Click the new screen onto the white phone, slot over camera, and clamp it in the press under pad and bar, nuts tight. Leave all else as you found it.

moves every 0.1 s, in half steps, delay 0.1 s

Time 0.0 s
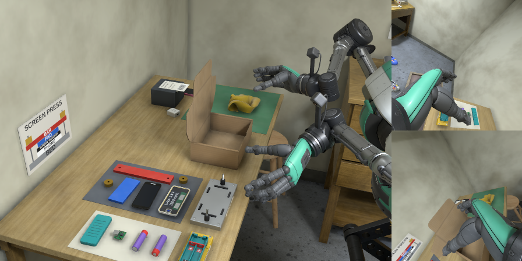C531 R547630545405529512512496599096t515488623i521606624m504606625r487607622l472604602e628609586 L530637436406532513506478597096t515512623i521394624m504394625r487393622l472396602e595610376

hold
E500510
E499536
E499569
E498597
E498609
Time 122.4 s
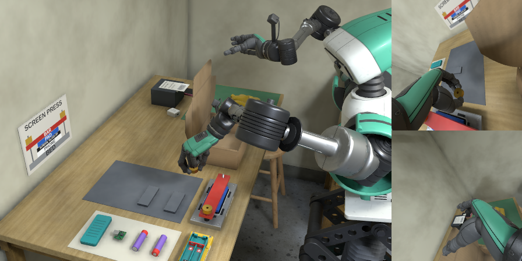C531 R529618587408529527527496596096t515488623i521606624m504606625r487607622l472604602e611606618 L503691510500600500596500529020t515470624i524436625m506435625r490457556l478458551e535609440

L588502503498478496500t501488497i499506499m500506498
L562500504498486496500t501490497i499505499m500505498
L534500503500492498500t501491498e501494518
Lt501492498i499504499m500504499
L504500500t501493498
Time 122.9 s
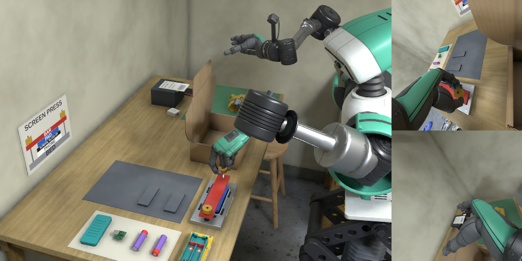C531 R529618587408529527527496596096t515488623i521606624m504606625r487607622l472604602e611606618 L522690511500600499590500545021t515471624i524436626m506435625r490457556l478458551e535607446

Li499503499m500503499r500500501
Lt500494499l500500501
L500500500498502498500t500493499r500501501
L500504498t501491498i500504499
L500508498500502498500m500504499l501500500
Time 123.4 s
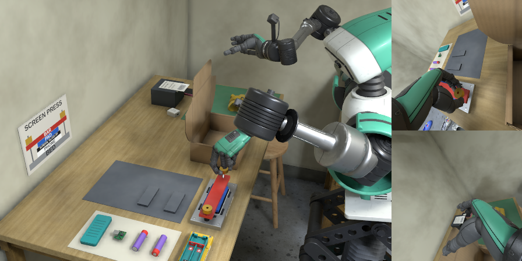C531 R529618587408529527527496596096t515488623i521606624m504606625r487607622l472604602e611606618 L523691511501600499590499544021t515472625i523435626m506435625r490457557l478458552e535607446

L500508498t501492498r500499499
L500508500
L500510500t500493498m500504498
L500508500t500494498i499503499r500500501
L500506500m500503498r500501501l500501501
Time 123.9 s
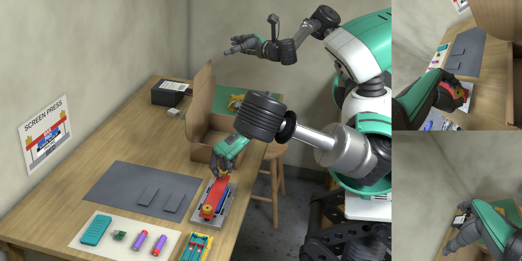C531 R529618587408529527527496596096t515488623i521606624m504606625r487607622l472604602e611606618 L522693511502600499590498543021t516471624i524435626m507435625r490457556l478458552e534609446

Lt500492498
Lt501488497i499504499m500504499
Lt501483495i499507498m499507498r500500499l500500499
Lt502481495i499508498m499508498r500499499
Lt501482495l500499499
L500502498500514500500t501483495r500499499
L498502498500540500500t501486496i499507498m500507498
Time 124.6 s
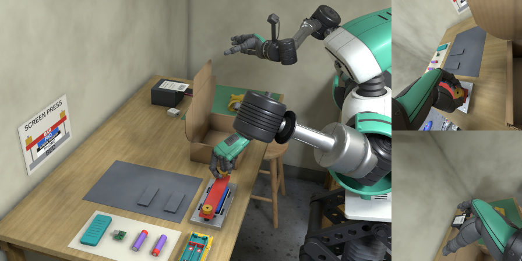C531 R529618587408529527527496596096t515488623i521606624m504606625r487607622l472604602e611606618 L522694511502600499592499540020t516470624i524436625m506436625r490457556l478458551e534609446

L496504498502572498500t500488496i499506498m500506498e513496434
L496504498502598498500t500489497i499505499m500505499
L498502498502612498500t500489497i499503499m500503499e528510389
L500502496502618500500t500488497i499503499
L500502496502610500500e536522403
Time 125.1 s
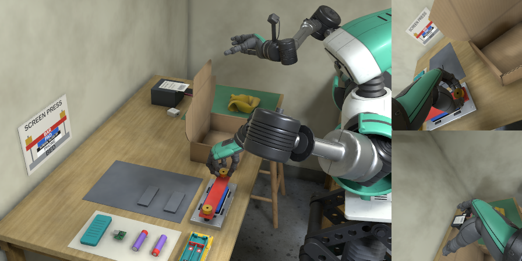C531 R529618587408529527527496596096t515488623i521606624m504606625r487607622l472604602e611606618 L522694511503600498590497456020t516471624i523436625m506436625r490457556l478458551e540610422

L500502496504594500500t499487497i500505499m500504499
L500502498502582498500t499486496i499507498m500506498e522504461
L498502498502562500500t499492498i500504499m500503499
L498500498502532500500t501500500i499501500m500501500
Lt500502500i500499500m500499500e500514490
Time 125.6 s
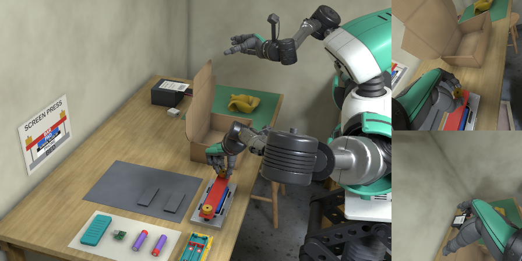C531 R529618587408529527527496596096t515488623i521606624m504606625r487607622l472604602e611606618 L523694510502600499546498411021t517470624i524434625m506435625r490457556l478458551e544612412

Lt500502500i499498500m500499500
Lt499503500i500498500m500498500
L500500500t500503500i500498500m500497500
Lt499508500i500492500m500492500r500501502l500501501
Lt499509500i500491500m500491500r500502506l501502505
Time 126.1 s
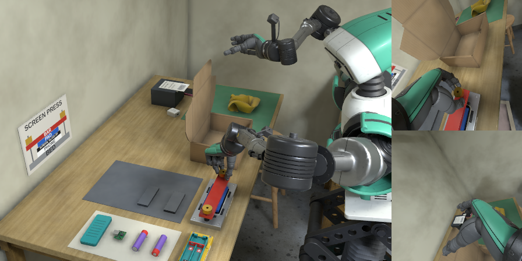C531 R529618587408529527527496596096t515488623i521606624m504606625r487607622l472604602e611606618 L522694510502600499545498411030t517475624i524430626m506431625r490457556l478458551e544614412

Li500493500r500501504l500501503
Lt499504500i500498500r500503504l501501505
Lr500502504l501501504
hold
hold
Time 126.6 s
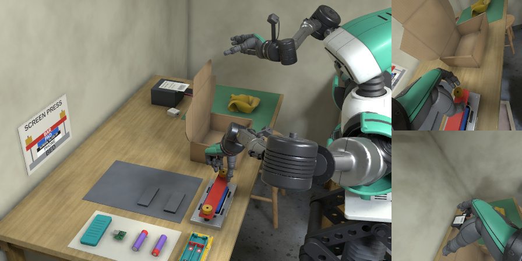C531 R529618587408529527527496596096t515488623i521606624m504606625r487607622l472604602e611606618 L522694510502600499545498411044t515483624i523424626m506424625r490461564l479461558e544614412

Lr500500502l500500501
Ll500500501
Lr500499501
hold
L490500508
L467500523502500502500e481518519
L459500534e473530527
L467502537e475524525
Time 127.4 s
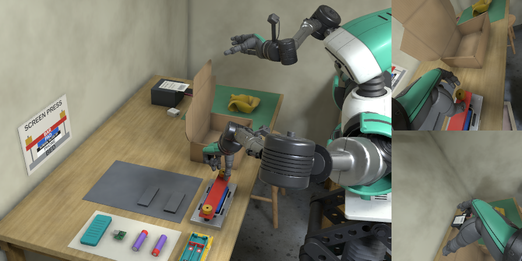C531 R529618587408529527527496596096t515488623i521606624m504606625r487607622l472604602e611606618 L518694513502600499546498411046t515485624i523424626m506424625r490460566l479461560e541617415

L485498537e479512531
L507498536t503493500e485498529
L525498529t505493500
L537500515t507494500
L538502495t508499501
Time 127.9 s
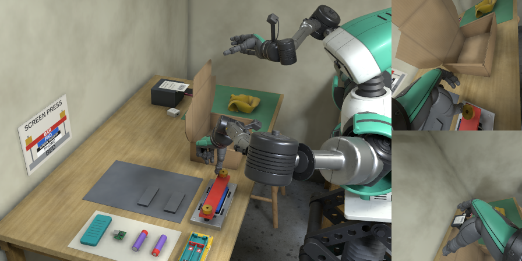C531 R528619587408529527527496596096t515488623i521606624m504606625r487607622l472604602e611606618 L517694522501600499545499411040t511478624i523424626m506424625r490460566l479461560e537617421

L531502475t507504501
L515502465t505507501
L497502462t501510501
L479502467t496511501
L467502483t493510501
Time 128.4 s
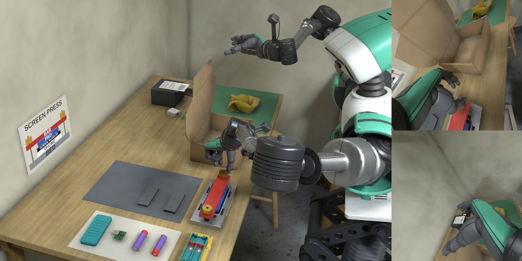C531 R529618587408529527527496596096t515488623i521606624m504606625r487607622l472604602e611606618 L522694517501600500545499411038t524477624i523424626m506424625r490460566l479461560e540619415

L460500500t488506500
L467500519t487498500e489488526
L483500531t490491499e485490533
L504498538t495488499e485492535
L523498531t500487500
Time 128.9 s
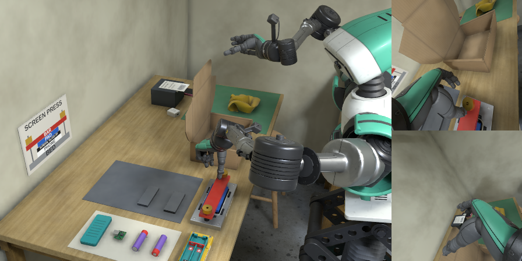C531 R528618586408529527527496596096t515488623i521606624m504606625r487607622l472604602e611606618 L515695518502600499546498411053t509492624i523424626m506424625r490460566l479461560e538618420

L535498515t505489500
L538500496t509494501
L533502477t510500501
L519502465t509506502
L500504460t506512502
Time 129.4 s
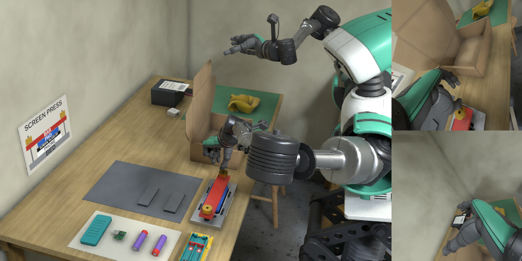C531 R529618587408529527527496596096t515488623i521606624m504606625r487607622l472604602e611606618 L522694520501600500545499411030t515469622i523424626m506424625r490460566l479461560e539618417

L481504465t501516502
L467504477t494520503
L460504494t489520502e498494506
L462504511t483518502
L473502523t477507500
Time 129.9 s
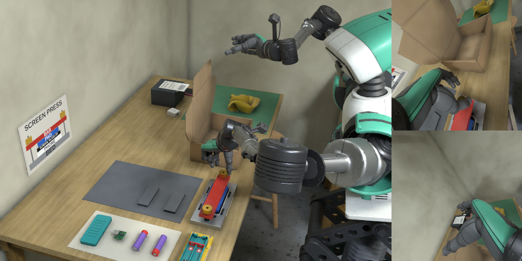C531 R530618587408529527527496596096t515488623i521606624m504606625r487607622l472604602e611606618 L518694516502600499546498411054t534493624i523424626m506424625r490460566l479461560e540618417

L491502532t478493500
L509500530t482482500
L523498523t488475499
L532498509t501474500
L532498491t511475500
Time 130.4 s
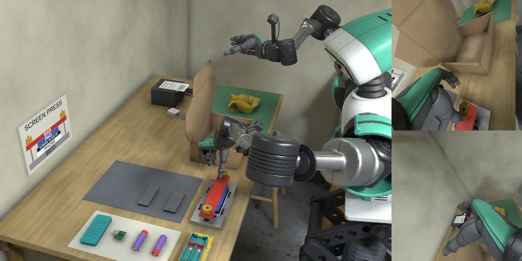C531 R528618586408529527527496596096t515488623i521606624m504606625r487607622l472604602e611606618 L518695520501600499545498411058t494496621i523424626m506424625r490460566l479461560e538618420

L523496477t519477501
L509496472t524480501
L493498480t525485501
L480498493t524490501e502496500
L476498509t520492500e493492516
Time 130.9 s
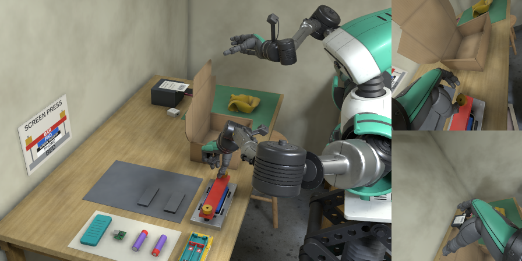C531 R529618586408529527527496596096t515488623i521606624m504606625r487607622l472604602e611606618 L518695514501600499545499411038t506476622i523424626m506424625r490460566l479461560e541619414

L479498525t518493500e487492526
L491500536t515495500e483494535
L509500538t511500501
L525498529t505505501
L536500511t492510502
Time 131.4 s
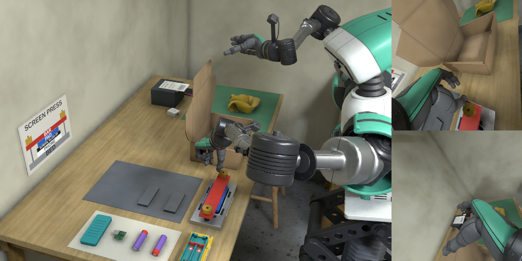C531 R529618587408529527527496596096t515488623i521606624m504606625r487607622l472604602e611606618 L515695520502600499545498411032t526471623i523424626m506424625r490460566l479461560e538617420

L536500493t489510501
L527500477t489508501
L513498464
L498500456t495504500
L488500459t494505500
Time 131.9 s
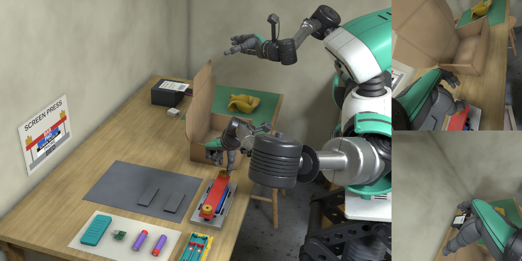C531 R529618587408529527527496596096t515488623i521606624m504606625r487607622l472604602e611606618 L523695517501600500546499411041t520480625i523424626m506424625r490460566l479461560e541618414

Lt492504500
L494500494t493501499
Lt499499500
Lt502498500
hold
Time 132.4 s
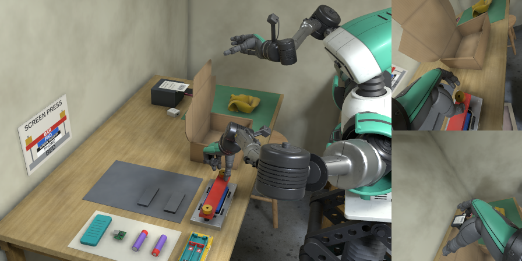C531 R529618587408529527527496596096t515488623i521606624m504606625r487607622l472604602e611606618 L521695513501600499546499411045t512484624i523424626m506424625r490460566l479461560e542619412

Lt502499500
L498500498
hold
L500498500
hold
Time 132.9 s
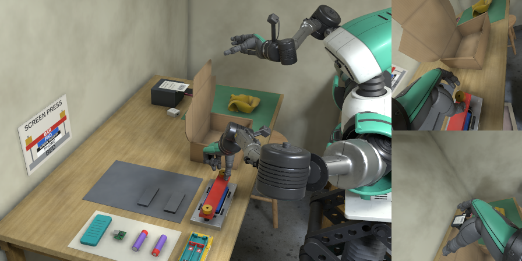C531 R529618587408529527527496596096t515488623i521606624m504606625r487607622l472604602e611606618 L521695513501600499546499411044t515483624i523424626m506424625r490460566l479461560e542619412

hold
L498500506
L494500512498500500500
L480500511
L470500509
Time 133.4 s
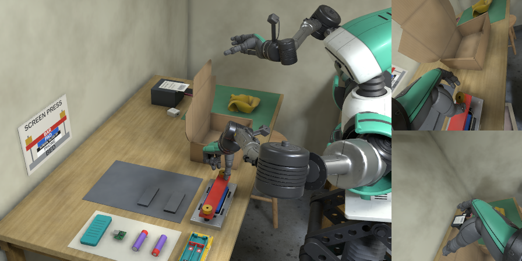C531 R529618587408529527527496596096t515488623i521606624m504606625r487607622l472604602e611606618 L520695514501600498545498411049t515487625i523424626m506424625r490460566l479461560e541619414

L469500517t499493500
L477500529t500490500
L496498538t501489500
L517498535t503490499
L533500519t504495499
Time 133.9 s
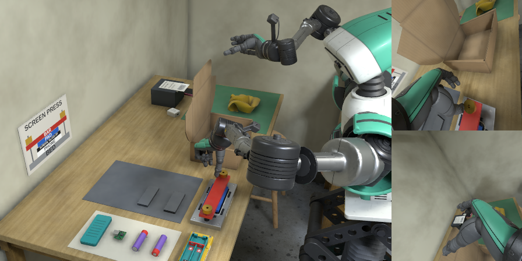C531 R528619587408529527527496596096t515488623i521606624m504606625r487607622l472604602e611606618 L515695520501600498545498411042t512480624i523424626m506424625r490460566l479461560e537618421

L540500504t505499500
L533500483t504502500
L521500469t503506501
L506502456500500500500t501510501e521502463
L492502454t497512502
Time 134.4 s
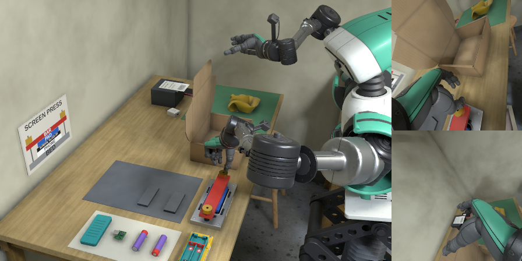C531 R529618587408529527527496596096t515488623i521606624m504606625r487607622l472604602e611606618 L523694518501600499545498411034t521472623i523424626m506424625r490460566l479461560e540618416

L487502467t493513502
L491500486t491509501
Lt494503500
Lt498498500
Lt500496500
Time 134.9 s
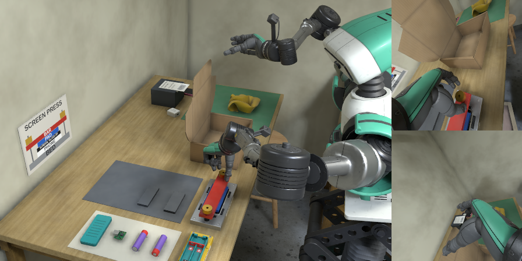C531 R528618587408529527527496596096t515488623i521606624m504606625r487607622l472604602e611606618 L521695513501600499545498411048t514487625i523424626m506424625r490460566l479461560e542619412

hold
L504498494500480500500i500501500m500501500e500512492
L506496488500444500500t501493499i500504500m500504500l500500499e494534490
Re498504500 L509494484500416502500t501498500i500501500m501500500l501500500e486528509
L504496490500404502500m501501500e472508545
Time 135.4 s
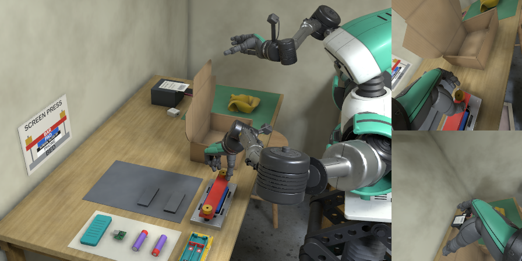C531 R529619587408529527527496596096t515488623i521606624m504606625r487607622l472604602e611607618 L522695511502600499567498426040t515480625i523426626m506426625r490460566l479461559e541624412

L500494500500398502500t500501500i500499500l500500501e461484579
L500504504498394502500
L500504504498394502500t500495500i500505500m500504500
L502508502498396500500t500494499i500503499m499503499l500500499e468504609
L500506500498408500500t500499500i500501500m500501500l501500500e478504589
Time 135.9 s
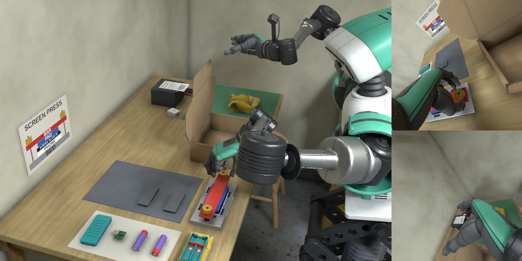C531 R529618587408529527527496596096t515488623i521606624m504606625r487607622l472604602e611606618 L522694510501600499600499502039t515480625i523426626m507426625r490460566l478461560e532623430

L500502500498446500500t500496500i500504500m500504500
hold
Lt500496500i500505500m500505500
Lt500495500i500505500m500505500
Lt500495499i500502500m500502500
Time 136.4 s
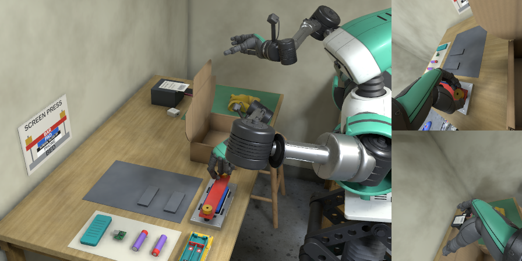C531 R529618587408529527527496596096t515488623i521606624m504606625r487607622l472604602e611607618 L522695510501600499590499544027t515474625i523433625m507433625r490460566l479461560e530623442

Lt501481494i499508497m499507497r500500498l500500498
Lt503469488i498513495m499512494r500500497l500500497
Lt502473490i499511496m499510495
Lt502475491m500510496r500500497l501500497
Li499511497r500500497
